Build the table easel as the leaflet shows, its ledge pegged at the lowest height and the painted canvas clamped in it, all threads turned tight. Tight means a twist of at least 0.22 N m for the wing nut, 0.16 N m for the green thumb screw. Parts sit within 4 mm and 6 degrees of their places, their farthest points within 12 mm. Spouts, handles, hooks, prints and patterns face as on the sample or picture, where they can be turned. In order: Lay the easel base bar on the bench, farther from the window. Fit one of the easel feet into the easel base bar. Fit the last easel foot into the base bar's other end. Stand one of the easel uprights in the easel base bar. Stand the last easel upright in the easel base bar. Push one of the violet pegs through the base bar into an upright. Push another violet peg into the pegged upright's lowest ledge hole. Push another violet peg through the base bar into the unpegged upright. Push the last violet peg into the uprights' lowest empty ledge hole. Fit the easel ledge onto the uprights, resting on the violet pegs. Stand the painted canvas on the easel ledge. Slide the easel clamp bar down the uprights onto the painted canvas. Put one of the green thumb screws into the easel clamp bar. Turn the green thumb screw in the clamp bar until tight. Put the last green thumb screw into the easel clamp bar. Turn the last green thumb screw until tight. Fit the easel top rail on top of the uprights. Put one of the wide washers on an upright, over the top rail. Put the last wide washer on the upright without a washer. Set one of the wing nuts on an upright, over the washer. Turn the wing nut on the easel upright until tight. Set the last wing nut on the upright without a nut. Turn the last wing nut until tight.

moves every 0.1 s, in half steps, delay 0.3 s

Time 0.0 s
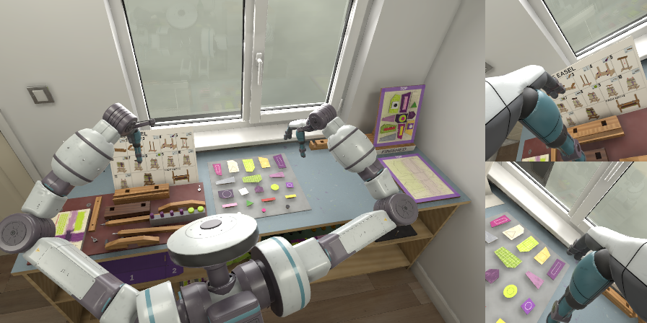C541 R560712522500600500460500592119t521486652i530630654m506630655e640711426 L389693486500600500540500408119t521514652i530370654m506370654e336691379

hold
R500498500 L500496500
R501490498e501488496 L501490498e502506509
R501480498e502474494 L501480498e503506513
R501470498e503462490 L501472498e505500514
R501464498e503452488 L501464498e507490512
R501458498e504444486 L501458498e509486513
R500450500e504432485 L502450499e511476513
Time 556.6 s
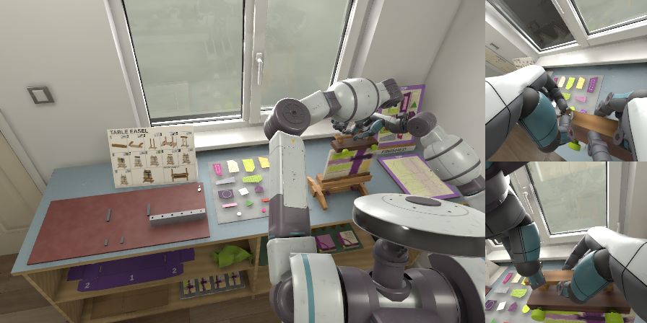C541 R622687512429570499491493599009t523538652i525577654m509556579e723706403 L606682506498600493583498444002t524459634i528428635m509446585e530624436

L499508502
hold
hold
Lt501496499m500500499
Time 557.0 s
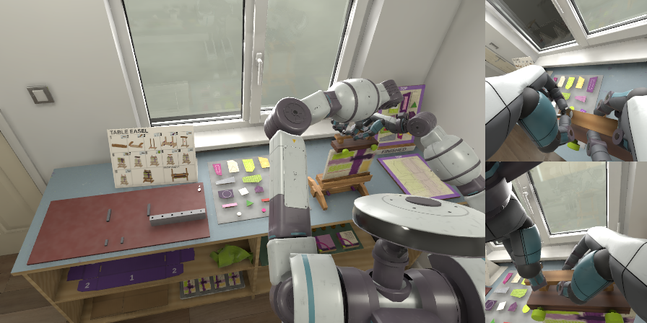C541 R622687511429570499491493599009t523538652i525578654m509556579e723706403 L606683506498600493583498444002t524459634i528428635m509446585e530623436

Lt501496498i500503499m500499498
L500502500m500499497
L500496500t501496498i500504498m500500497
L500488500m500500497
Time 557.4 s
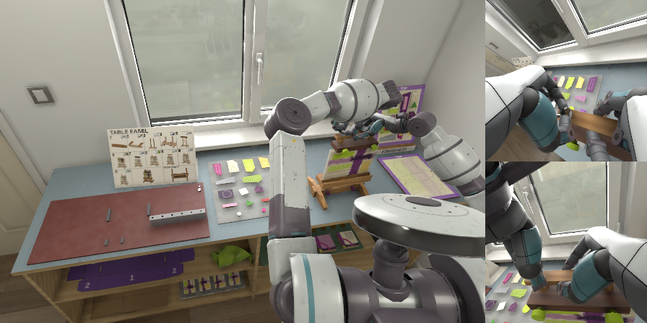C541 R622687511429570499491493599009t523538652i525578654m509556579e723706403 L606684506498600493583498444002t524459634i528429635m509445584e530624436

Lt501497499
Lt501498500i500502499m500499500
L500500500m500500502
Lm500500503
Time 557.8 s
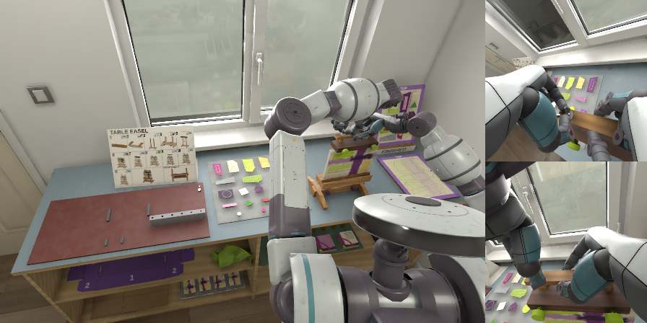C541 R622687511429570499491493599009t523538652i525578654m509556579e723706403 L606682506498600493583498444002t524459633i527429635m509445581e530623436

L500500500499498502500m500501503
L499500502494498509500
L501500504488498515500
L503504505
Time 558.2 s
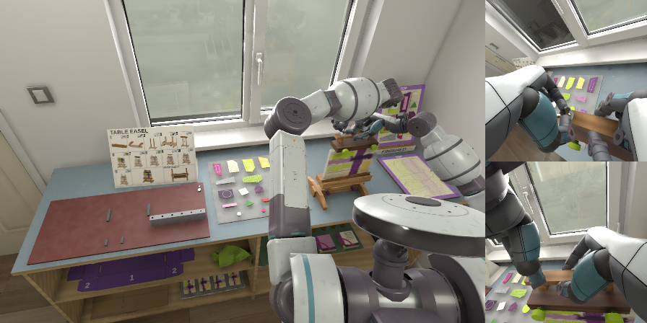C541 R622687511429570499491493599009t523538652i525578654m509556579e723706403 L606682506498600493583498444002t525459634i527428635m509445583e530623436

L502508501497500505500
L498508499
L498506499
L500506500
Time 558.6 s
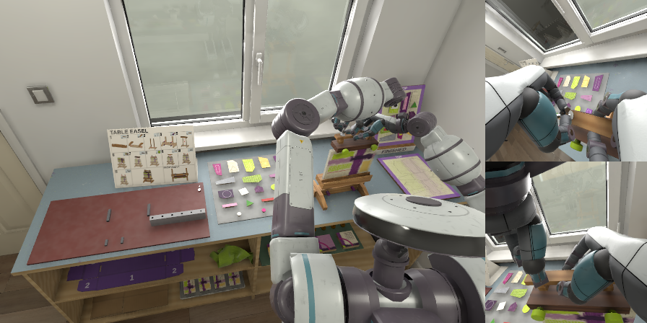C541 R622687512429570499491493599009t523538652i525578654m509556579e723706403 L606683506491599488584501445002t525459634i527428635m509446584e536624436

L502506501
hold
L500502500
hold
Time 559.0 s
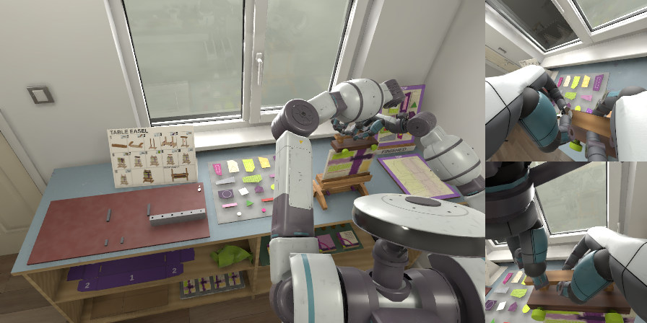C541 R622687511429570499491493599009t523538652i525577654m509556579e723706403 L605684506491599487584501445002t525459634i527428635m509446584e536625436

Lt500498499m500500501
hold
hold
hold
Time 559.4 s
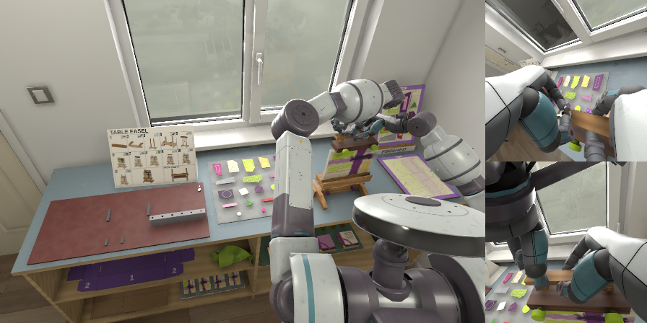C541 R622687511429570499491493599009t523538652i525577654m509556579e723706403 L605684506491599488584501445002t525459634i527428635m509446585e536625436

L500500500498502501500
L500500500498504501500
L500500500498504501500
L500500500499504502500
L502502501499504502500
L502500501498504499500
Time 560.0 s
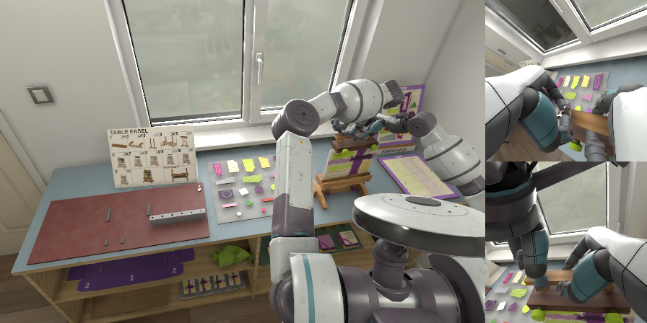C541 R622687511429570499491493599009t523538652i525577654m509556579e723706403 L605684506490599486583501444002t525459634i527428635m509446585e536625436

Rt506528490 L500500500498504499500
L500502500
L501502498499504502500
Lt500499500i500501500
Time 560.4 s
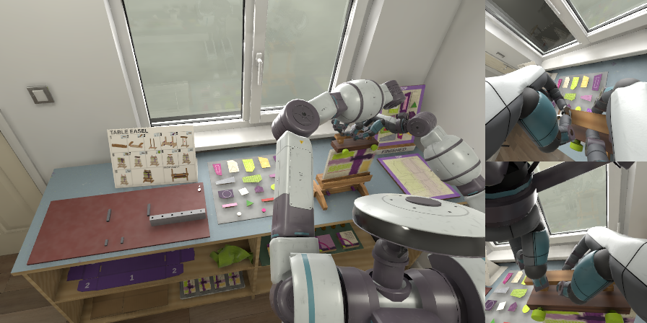C541 R622687511429570499491493599009t523538652i525578654m509556579e723706403 L605684506489598486581501441002t525459634i527428635m509446585e536625436

Lt500501500i500499500
hold
Lt500502500i500499500
Li500499500
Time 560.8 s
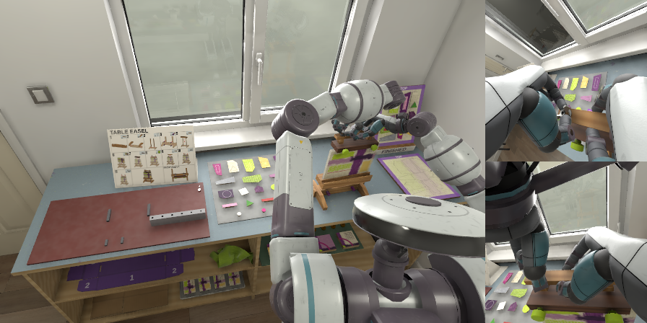C541 R622687511429570499491493599009t524538653i525577654m509556579e723706403 L605684506488598486580501440003t525460634i527427636m509446585e536625436

Lt500503500i499497500
Lt500506500i499491500m500500502
Lt500507500i499490500m500500505
Lt500504500i499493500m500500506
Li500498500m500500505
Lm500500503
L500498500t500502500i500499500m500500502
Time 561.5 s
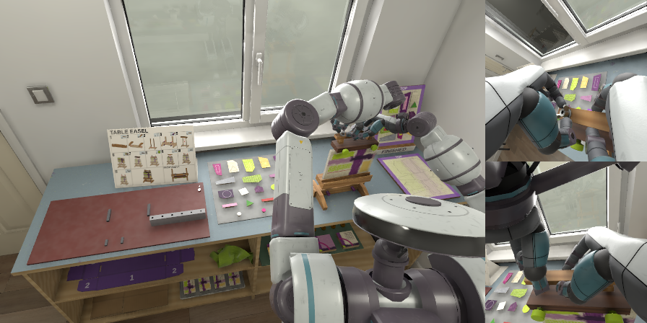C541 R622687511429570499491493599009t524538653i525577654m509556579e723706403 L605685506488598486580501440013t524465633i526419635m509446587e536625436

L500484500t500505500i499495500e505488495
L500472500t500509502i499492500e506480491
L502462501t499510504i498490504
L500466500t497511510i497489510
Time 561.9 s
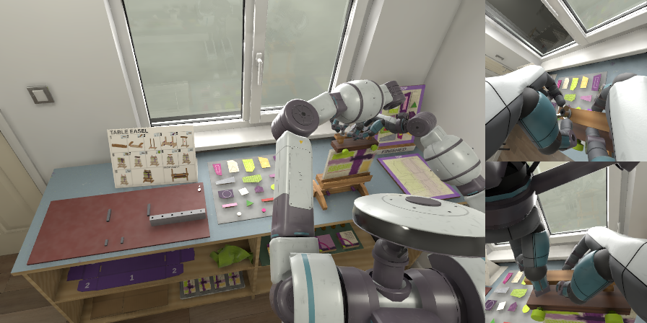C541 R622687511429570499491493599009t524538653i525577654m509556579e723706403 L605684506488598486580501440016t524467634i526417636m509446592e536625436

L500480500t495510514i497491514
Lt498509514i498491514
Rt504528490 Lt502507510
Lt502504505i500496504
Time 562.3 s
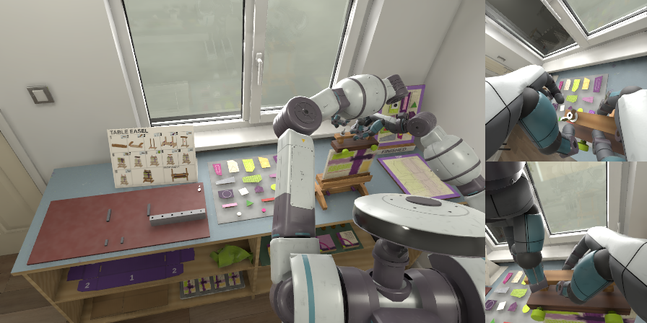C541 R622687511429570499491493599009t524538653i525577654m509556579e723706403 L606678506488598486580501440033t523478638i523405640m509446593e537621435

L500498500
Lt501501500
hold
Lt499501499
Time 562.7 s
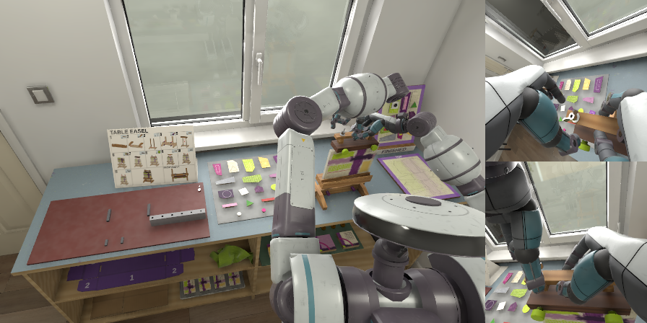C541 R622687512429570499491493599009t524538653i525577654m509556579e723706403 L605677506488598486580501440048t523489653i521395654m509446593e537621435

L499500498500506500500t498500500
L497500495502512499500
L497498495503516497500
L497498495503518497500
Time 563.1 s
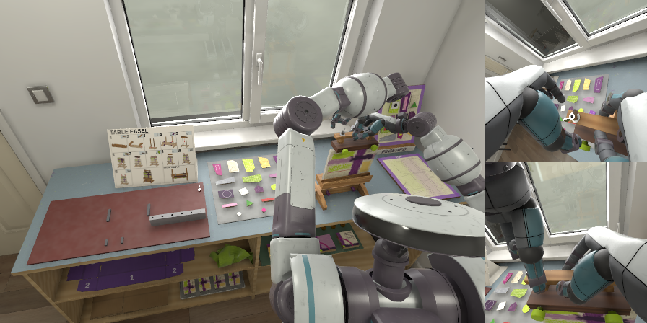C541 R622687511429570499491493599009t524538653i525577654m509556579e723706403 L605677506488598486580501440049t523489653i521394654m509446593e537621435

L495500495505518497500
L497500495505520497500
L497498495502520499500
L498498493502520499500e472490495
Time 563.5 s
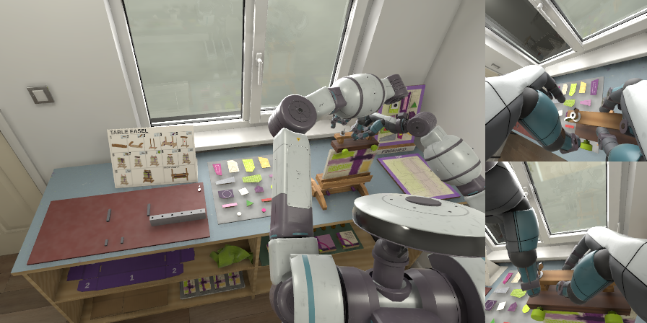C541 R622687511429570499491493599009t524538653i525577654m509556579e723706403 L605677505487599488573501432049t522489653i521394654m509446593e532620434

L497500495505518497500
L495500495505518497500
L495500495503518497500
L495498495503518497500
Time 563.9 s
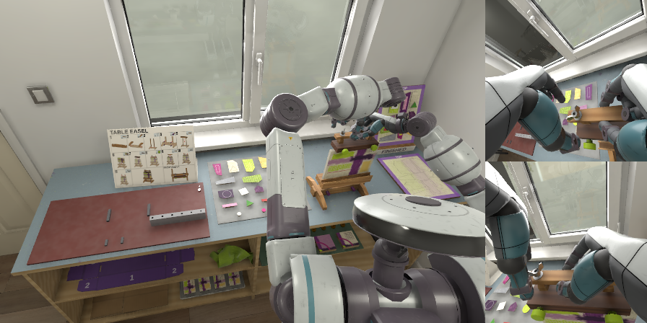C541 R622687512429570499491493599009t524538653i525577654m509556579e723706403 L604677504487599493563503422049t521489653i521394655m509446593e526618433

L496498493503520497500
L495498495505520497500
L497500495505518497500e469494492
L497500495503518497500
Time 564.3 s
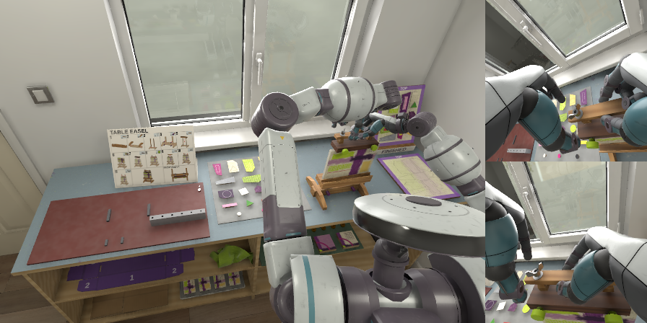C541 R622687512429570499491493599009t524538653i525577654m509556579e723706403 L604677503489599498551504414049t521489653i521394655m509446593e517618432

L498498493502520499500
L495500495502518499500
L495500495505518497500
L495500495505518497500
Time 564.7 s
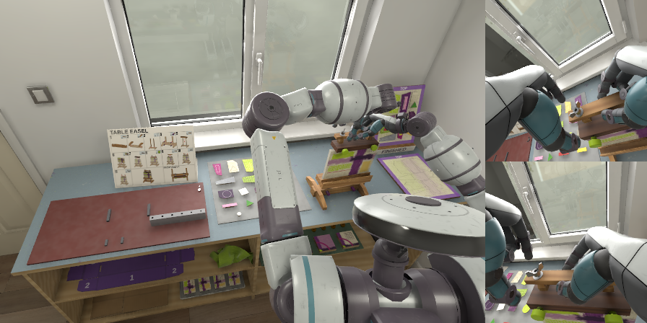C541 R622687511429570499491493599009t524538653i525577654m509556579e723706403 L603676502490599502540506408049t521489653i521394654m509446593e512617431

L495498495503520497500
L497498495503520497500
Rt503528490 L495500495503518497500
L495500495503518497500e467502491
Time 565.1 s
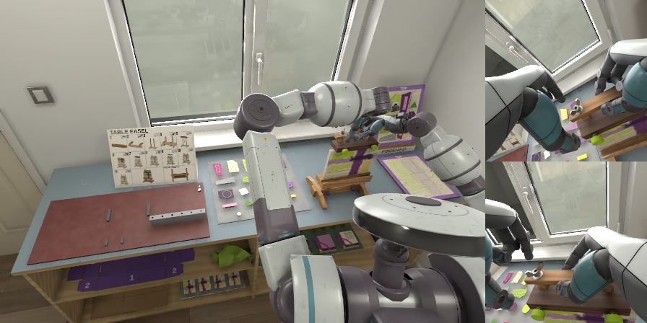C541 R622687512429570499491493599009t524538653i525577654m509556579e723706403 L602676501492599506527508404049t521489653i521394654m509446593e505618430

L495498495503518497500
L497498495505520497500
L495500495505520497500
L495500495503520497500
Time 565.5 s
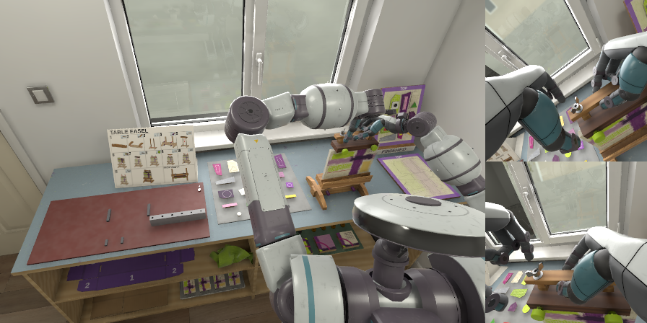C541 R622687512429570499491493599009t524538653i525577654m509556579e723706403 L601676500495599510512511401049t521489653i521394654m509446593e497619428

L495500495502518499500
L497500495502518499500
L497500497505518497500
L495500497503520497500e467510491
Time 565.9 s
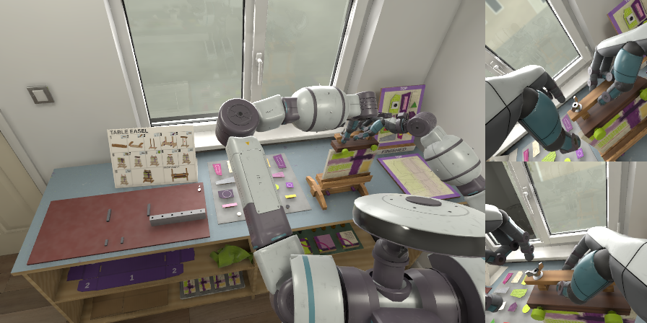C541 R622687511429570499491493599009t524538653i525577654m509556579e723706403 L601676500498599513500513401049t521489653i521394655m509446593e492621427

L495500495503518497500
L495500497503514497500
L499512498502508499500
L500520500
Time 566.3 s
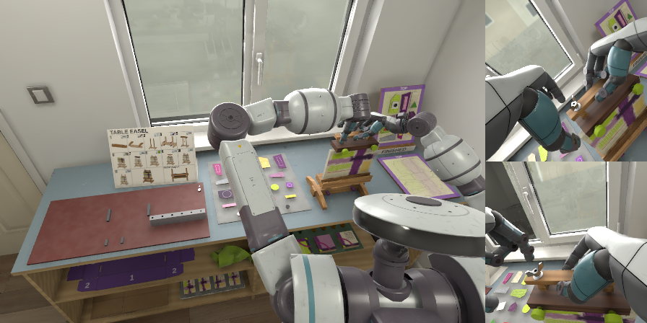C541 R622687512429570499491493599009t523538653i525577654m509556579e723705403 L600676499501599516485516402049t521489653i521394655m509446593e484624425

L502516501
L500508500
hold
hold
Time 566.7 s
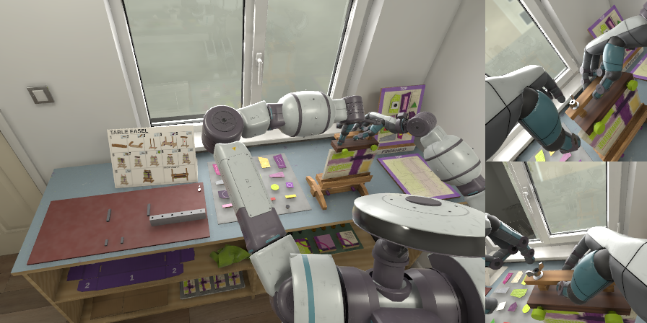C541 R622687511429570499491493599009t523538653i525577654m509556579e723705403 L600677498503598518480518404049t521489653i521394655m509446593e482626425

L500510500
L504518501
L512516507
L526506513e526498511
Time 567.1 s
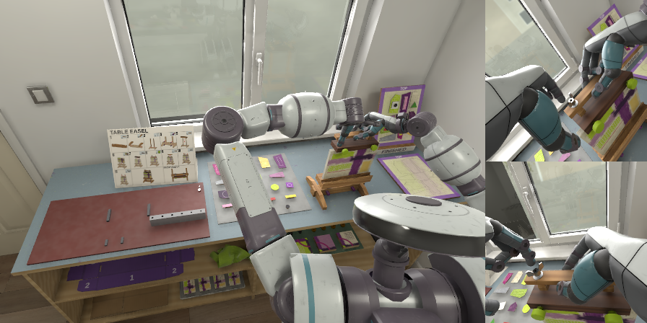C541 R622687511429570499491493599009t523538653i525577654m509556579e723705403 L600679498503598517481518403049t521489653i521394655m509446593e482626426

L533500507e532492511
L537500493e531490508
L530500479
L522500471i501501500
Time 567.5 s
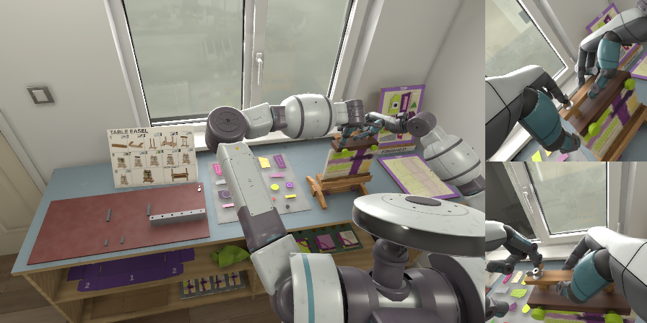C541 R622687512429570499491493599009t523538653i525577654m509556579e723705403 L604681500503598517481517403049t521489653i521394654m509446593e486627428

L509500467
L497500466i501503500
L481500470i501504501
L471500478i501506501e469498485
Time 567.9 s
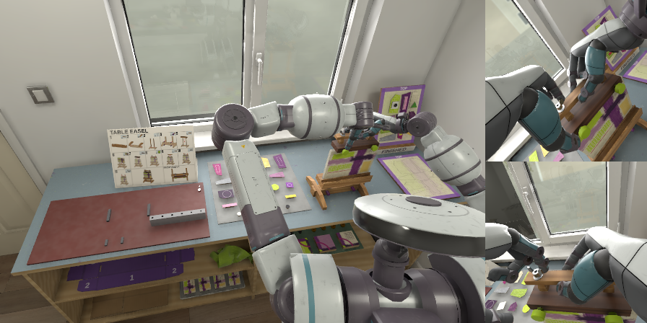C541 R622687511429570499491493599009t523537653i525577654m509556579e723706403 L609681495503598518481518403050t521489653i521392654m509446593e489625428

L463500492e467500485
L462500504i499506500e469500485
L466502518
L474502528
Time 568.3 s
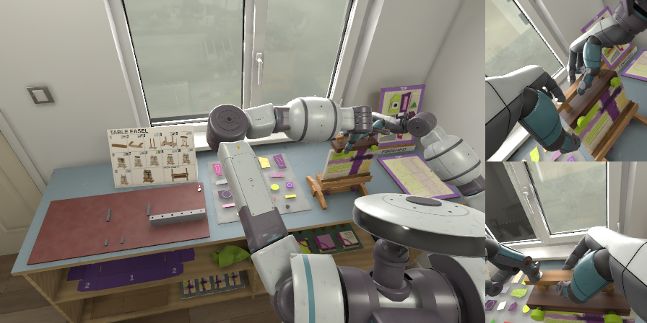C541 R622687511429570499491493599009t524538653i525578654m509556579e723706403 L604681490503598518480518404049t521489653i523395655m509446593e483625426

L489502534i498498499
L503500536
L516500531i498495499
L527500524i499493500
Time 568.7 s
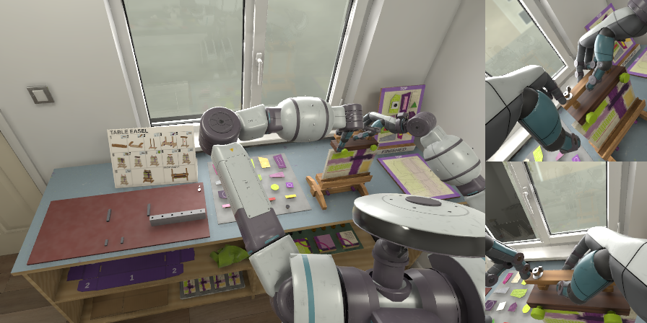C541 R622687512429570499492493599009t524538652i525578654m509556579e723706403 L599681494503598517480518404046t521489653i522400655m509446593e480626425

L536502512500500500500i500492500e534494513
R499500498500498500500 L540500498i500492500e532492511
L538500483e527490507
L528500472i501498500e518490503
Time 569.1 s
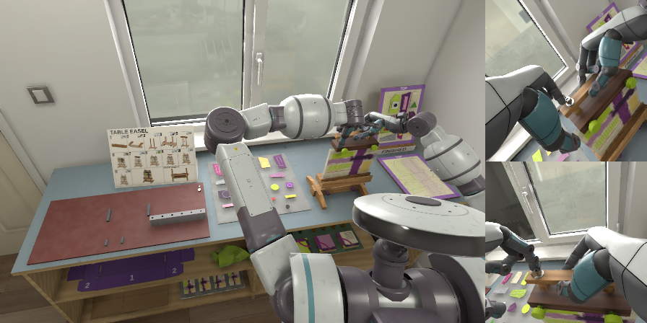C541 R622687512429570499492493599008t523538652i525578654m509556579e723705403 L603681500503599517481517403048t521489653i520396654m509446593e485627428

L515498467
L502500463i502503501
L485500469i502505501
L474500474i502507501
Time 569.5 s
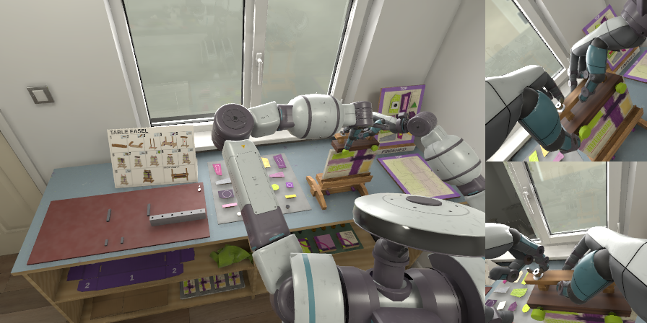C541 R622687511429570499491493599009t524538653i525578654m509556579e723705403 L608681496503598517481517403052t521489653i520389654m509446593e489626429

L466500489i501508501
L463500500i500508500e467500485
L465502514i499506500
L471500523i498504499
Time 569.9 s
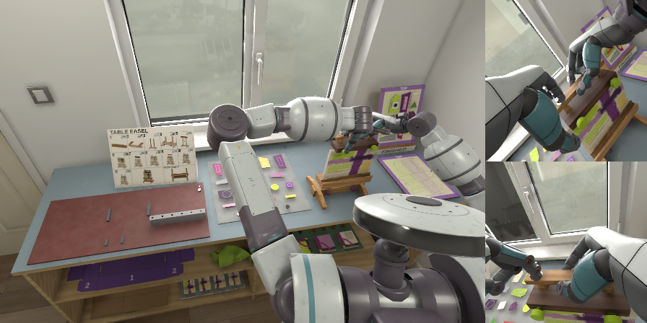C541 R622687511429570499491493599009t524538653i525578654m509556579e723705403 L605681490503598518480518404051t521489653i523391655m509446593e486625427

L483502533i497501500
L497502536i498498500
L514502533i498496500
L524502525i499494500
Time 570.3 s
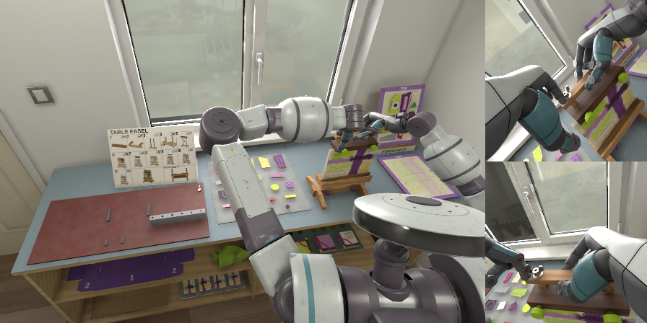C541 R622687511429570499491493599008t524538653i525578654m509556579e723705403 L599681493503598517480518404046t521489653i523400655m509446593e480626425

L519500513i499493500e521496508
Li500492500e512492501
Li500494499
Li501495499
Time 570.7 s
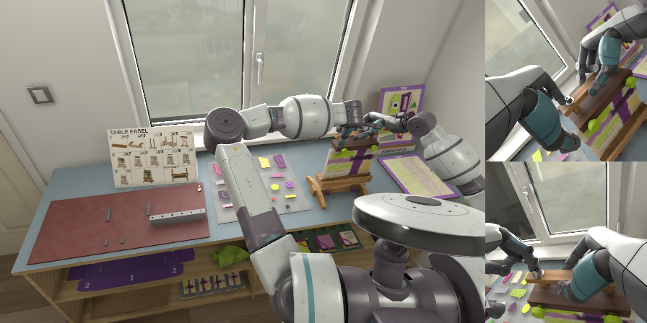C541 R623687512429570499491493599008t524538653i525578654m509556579e723705403 L602682499503599517481517403047t521489653i520398655m509446593e484627427

hold
Rt502527490
Li501499500
hold
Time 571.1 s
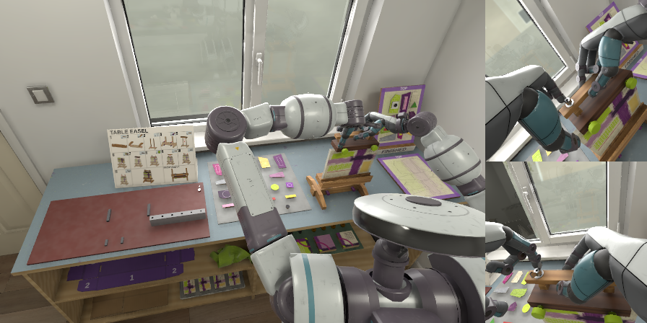C541 R622687512429570499491493599008t524538653i525578654m509556579e723705403 L602682500503599517481517403050t521489653i520393654m509446593e484627427

Li501500500
L502500501
Li501500501
L513500499
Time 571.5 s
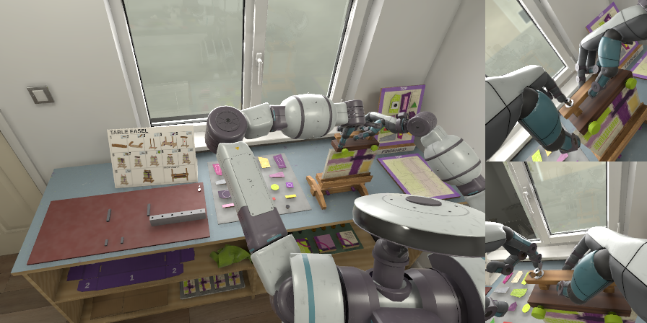C541 R622687512429570499491493599008t523538652i525578654m509556579e723705403 L602682499503598517481517403050t521489653i521393654m509446593e484627427

L527500499
L535500493i502501500
R500502500 L532500482
L520500470
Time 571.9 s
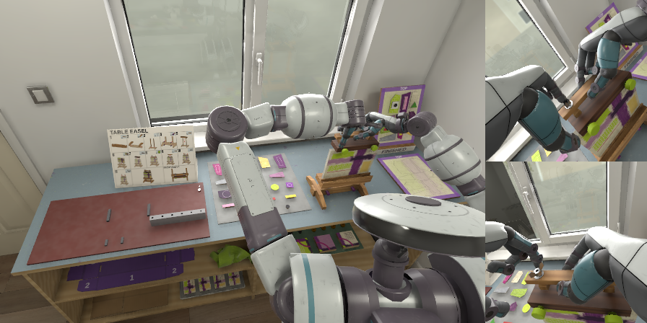C541 R622687511429570499491493599008t523538652i525578654m509556579e723705403 L603681499503598517481517403049t521489653i521393655m509446593e485627427

L507500465i501503500e500488494
L493500465
L481500470i500505500
L470502482
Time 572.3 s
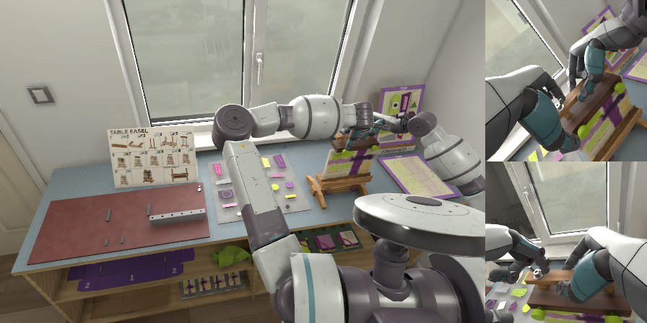C541 R622687511429570499491493599009t523538653i525578654m509556579e723705403 L609682495503598517481517403050t521489653i522392655m509446593e489626429

L462502494i499505500
L463502509
L468500520e475506491
L478500529i498501500e489500495
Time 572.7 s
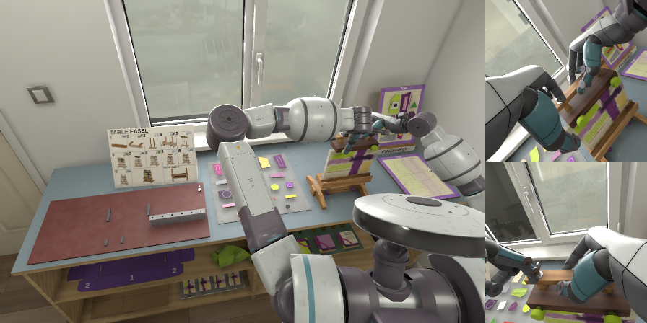C541 R622687511429570499491493599008t523538652i525578654m509556579e723706403 L604682490503598518480518404049t521489653i523394655m509446593e485625426

L489500534i498499500
L503502534i498497500
L518502532i498495500
L531502523i499494500
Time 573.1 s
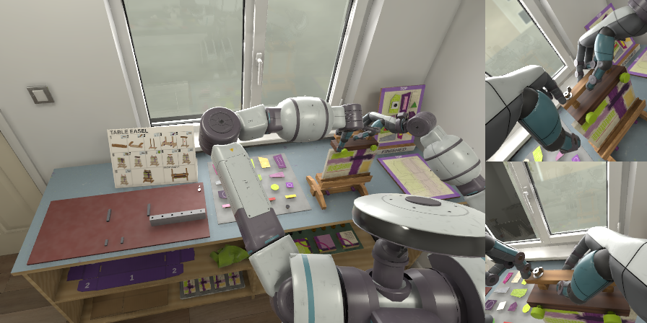C541 R622687512429570499491493599008t524538652i525578654m509556579e723706403 L599681494503598517480517404047t521489653i522399655m509446593e480626425

L539502510i500494500
L538500496i500495500
L536500481i501497500e528486505
L524500471
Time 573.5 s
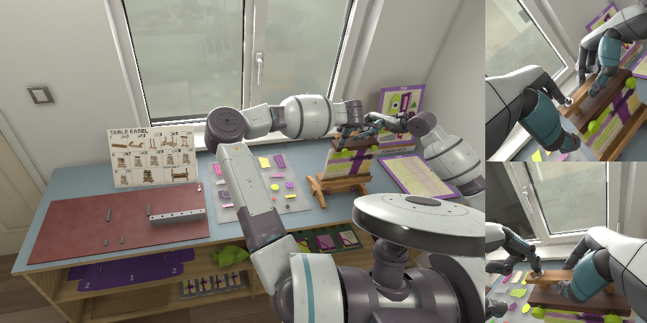C541 R623687512429570499491493599008t524538652i525578654m509556579e723705403 L602682500503599517481517403048t521489653i520396655m509446593e484627427

L514500464i502501500
L499500465i502503500
L485500469i502505500
L473500478i501507500
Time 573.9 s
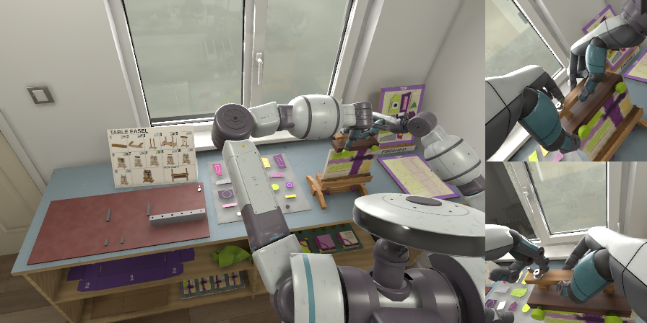C541 R623687511429570499491493599009t523538652i525578654m509556579e723705403 L608682496503598517481517403051t521489653i520390654m509446593e489626429

L464500488i500507500
L462500502i499507500e469502485
L465502515e474504489
L474500528e485504494
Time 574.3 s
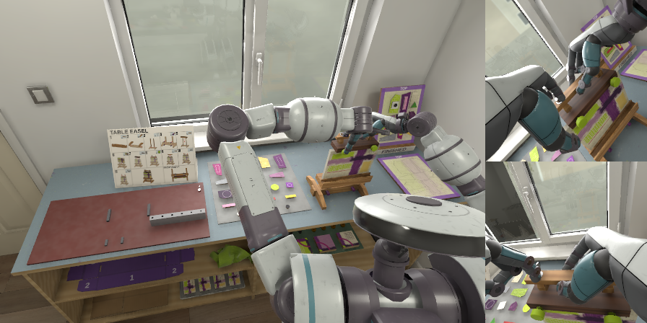C541 R622687511429570499491493599008t524538652i525578654m509556579e723706403 L604682490503598518480518404050t521489653i523393654m509446593e484626426

L486500536
L501502535i498498501
L514502533i498496501
L527502524i498494500
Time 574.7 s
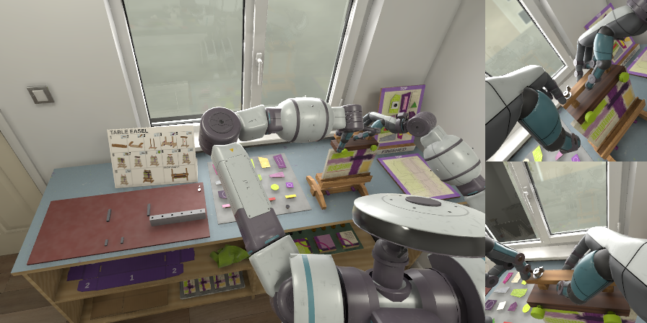C541 R622687512429570499491493599008t524538652i525578654m509556579e723706404 L599682495503598517480517404046t521489653i522400654m509446593e480627425

L534500511i499493500
L528496505i500493499
L512492501
L501482502i501498499e502486494
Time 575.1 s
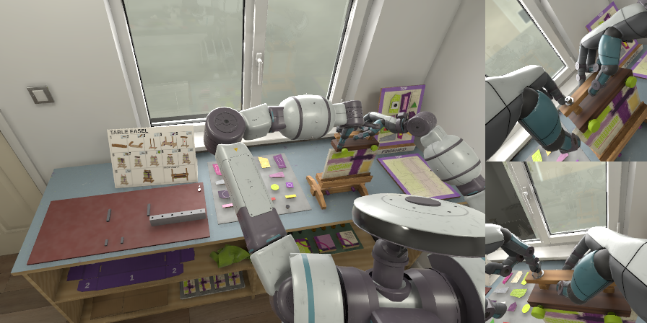C541 R623687512429570499491493599008t523538652i525578654m509556579e723706403 L602682499503599517481517403047t521489653i520398655m509446593e483628427

L500470500i502499500
L502472499
L501488498i501501500
L499498502i500502500
